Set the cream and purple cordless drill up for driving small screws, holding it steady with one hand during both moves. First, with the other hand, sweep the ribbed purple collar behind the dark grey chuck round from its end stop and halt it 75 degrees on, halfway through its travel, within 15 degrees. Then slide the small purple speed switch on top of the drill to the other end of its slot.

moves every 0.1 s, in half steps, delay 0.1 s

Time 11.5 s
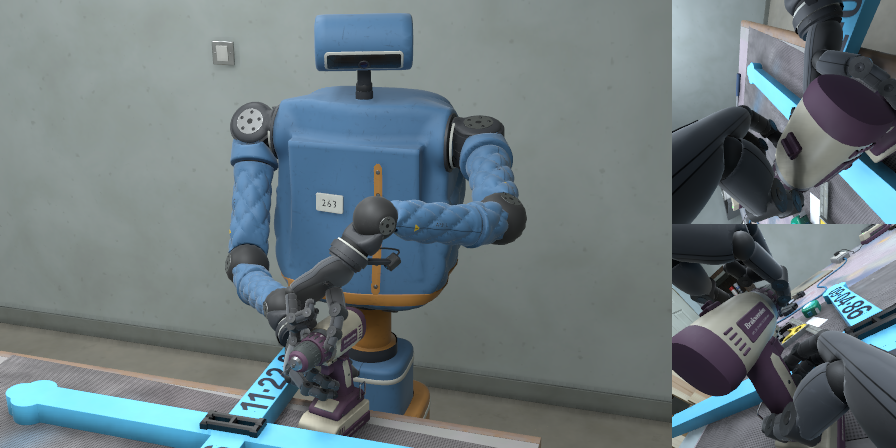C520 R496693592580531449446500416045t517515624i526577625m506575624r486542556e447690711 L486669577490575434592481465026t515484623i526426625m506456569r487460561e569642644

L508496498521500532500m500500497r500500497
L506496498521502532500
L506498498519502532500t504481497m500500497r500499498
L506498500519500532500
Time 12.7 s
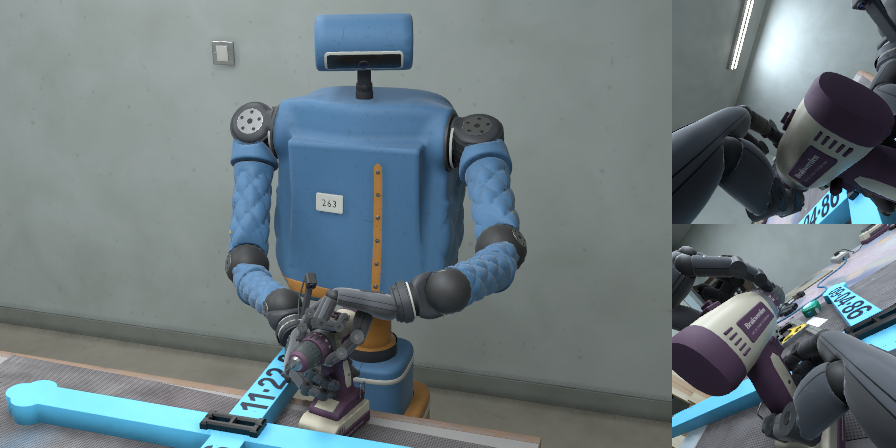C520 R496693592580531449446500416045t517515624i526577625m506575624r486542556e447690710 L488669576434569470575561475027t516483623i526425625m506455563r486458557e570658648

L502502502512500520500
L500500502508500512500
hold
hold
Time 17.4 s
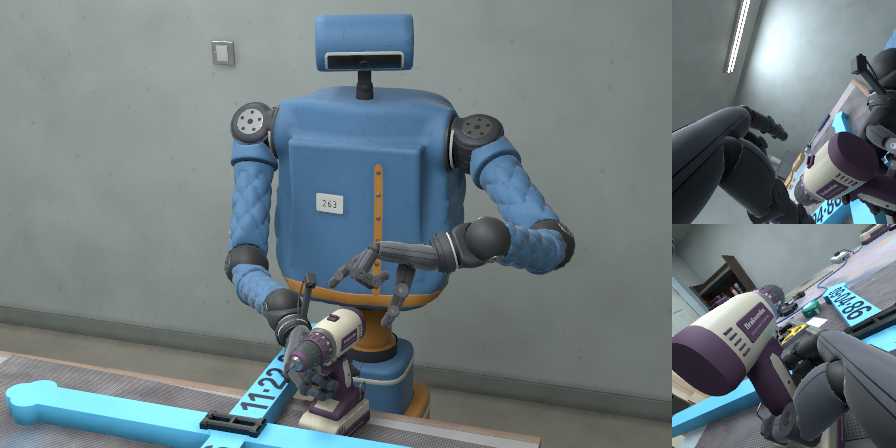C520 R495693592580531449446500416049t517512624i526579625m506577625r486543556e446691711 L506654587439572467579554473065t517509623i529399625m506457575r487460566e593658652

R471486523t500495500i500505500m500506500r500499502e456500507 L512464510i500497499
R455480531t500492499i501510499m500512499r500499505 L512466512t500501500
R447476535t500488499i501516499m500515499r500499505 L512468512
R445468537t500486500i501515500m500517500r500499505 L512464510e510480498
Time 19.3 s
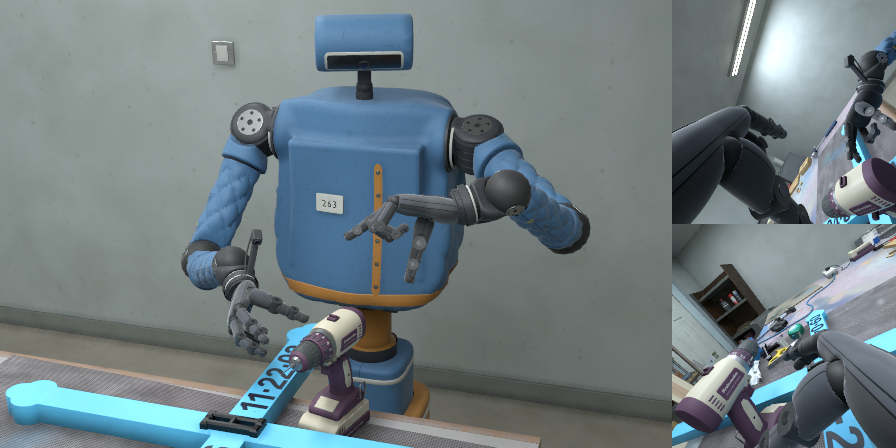C520 R471678607580531449446500416096t517487622i529606623m506607625r487540566e421692721 L513637591439572467579554473070t517513622i529397624m506457575r487460566e599650651

hold
hold
hold
hold
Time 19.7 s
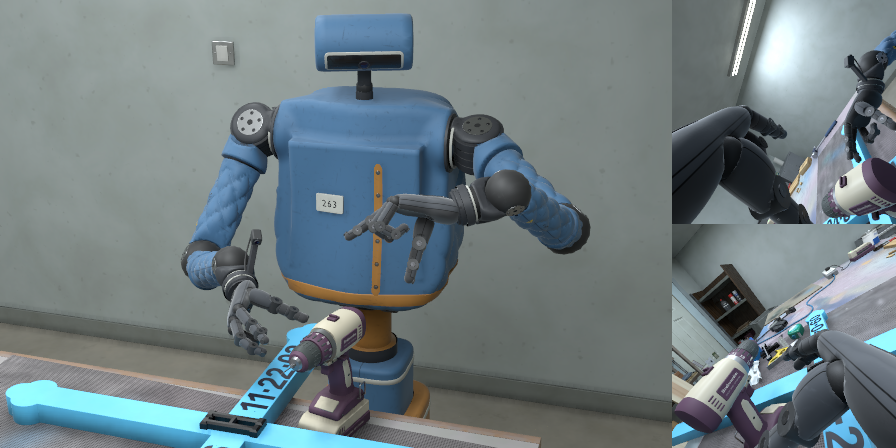C520 R471678607580531449446500416096t517487622i529606623m506607625r487540566e421692721 L513637591439572467579554473070t517513622i529397624m506457575r487460566e599650651

hold
hold
hold
hold
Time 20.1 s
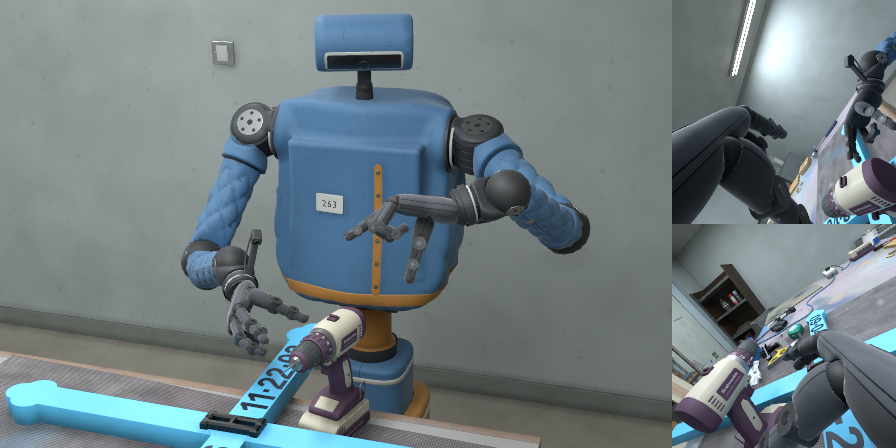C520 R471678607580531449446500416096t517487622i529606623m506607625r487540566e421692721 L513637591439572467579554473070t517513622i529397624m506457575r487460566e599650651

done
